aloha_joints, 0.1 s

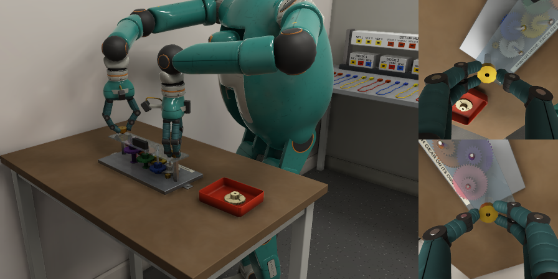R joints 92 22 -79 69 86 -82 68, 505 26 101, -1 -1 -100, 100 -5 -1, 18, tips 0 -20 145, 12 15 146, -12 16 146. L joints 64 70 -60 113 -100 84 -67, 419 267 101, 0 0 -100, -54 -84 0, 19, tips 0 19 145, 12 -17 146, -12 -17 146. Torso joints 473. Base. Camera 741 1223 506, -38 -86 -35, -92 40 0
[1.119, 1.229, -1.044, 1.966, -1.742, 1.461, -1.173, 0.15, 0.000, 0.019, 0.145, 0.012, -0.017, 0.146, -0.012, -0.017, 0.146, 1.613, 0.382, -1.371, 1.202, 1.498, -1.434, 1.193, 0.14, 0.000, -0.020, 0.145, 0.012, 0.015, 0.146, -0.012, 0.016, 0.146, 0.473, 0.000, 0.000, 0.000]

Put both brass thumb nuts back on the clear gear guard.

[1.131, 1.242, -1.064, 1.966, -1.727, 1.449, -1.667, 0.03, 0.000, 0.002, 0.138, 0.012, -0.007, 0.143, -0.012, -0.006, 0.141, 1.602, 0.376, -1.353, 1.193, 1.485, -1.441, 1.684, 0.02, 0.000, -0.003, 0.139, 0.012, 0.006, 0.143, -0.012, 0.005, 0.142, 0.472, 0.000, 0.000, 0.000]
